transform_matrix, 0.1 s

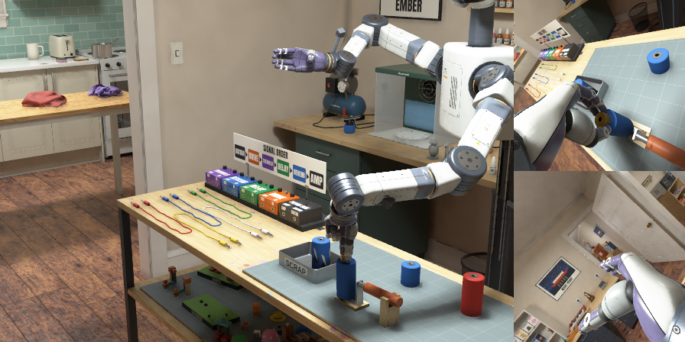R 601 -117 567, 50 87 7, 85 -50 14, 96, tips 15 -12 123, 21 106 124, 4 106 125, -13 107 122, -28 104 102. L 539 448 140, 0 0 -100, 15 99 0, 23, tips 16 -27 124, 24 -64 125, 5 -66 125, -10 -41 57, -22 -42 51. Base. Camera 884 2024 827, -7 -96 -28, -100 8 -1
right matrix: -0.155 0.855 0.495 0.601 0.006 -0.501 0.866 -0.117 0.988 0.137 0.073 0.567; gripper: 0.096; thumb: 0.015 -0.012 0.123; index: 0.021 0.106 0.124; middle: 0.004 0.106 0.125; ring: -0.013 0.107 0.122; little: -0.028 0.104 0.102
left matrix: -0.989 0.145 0.001 0.539 0.145 0.989 0.000 0.448 -0.001 0.001 -1.000 0.140; gripper: 0.023; thumb: 0.016 -0.027 0.124; index: 0.024 -0.064 0.125; middle: 0.005 -0.066 0.125; ring: -0.010 -0.041 0.057; little: -0.022 -0.042 0.051
base: 0.000 0.000 0.000

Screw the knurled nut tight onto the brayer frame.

right matrix: -0.156 0.855 0.495 0.600 0.006 -0.501 0.866 -0.116 0.988 0.138 0.073 0.568
left matrix: -0.950 -0.311 0.000 0.538 -0.311 0.950 0.001 0.449 -0.001 0.001 -1.000 0.139; gripper: 0.033; thumb: 0.015 -0.022 0.124; index: 0.024 -0.071 0.125; middle: 0.005 -0.072 0.125; ring: -0.010 -0.040 0.059; little: -0.022 -0.041 0.053
